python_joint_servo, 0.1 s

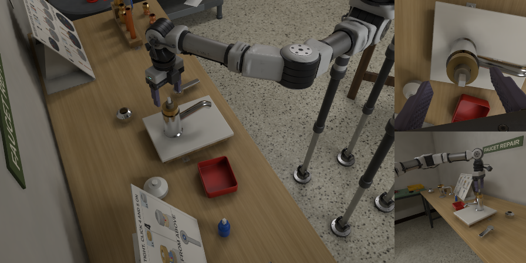R joints -26 101 93 80 81 88 15, 824 -141 210, 4 2 -100, -93 -37 -4, 75. Torso joints 666. Base. Camera 1055 677 1068, -23 -59 -78, -91 41 -4
arm.servo_j([-0.454, 1.762, 1.627, 1.392, 1.411, 1.543, 0.255])
arm.gripper.move(0.075)
torso.move(0.666)
base.move(0.000, 0.000, 0.000)

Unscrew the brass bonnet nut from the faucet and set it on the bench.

arm.servo_j([-0.458, 1.743, 1.628, 1.376, 1.392, 1.559, 0.322])
